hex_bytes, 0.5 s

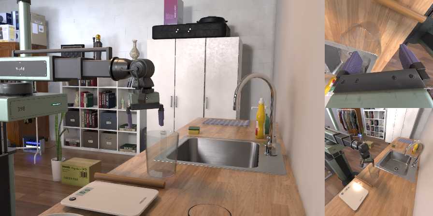R -54 160 977, 7 100 1, -98 7 -18, 94. Base. Camera 1252, 0 11 99, 100 -1 0

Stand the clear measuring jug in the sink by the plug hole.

7FF82CA877F7800800000800800800
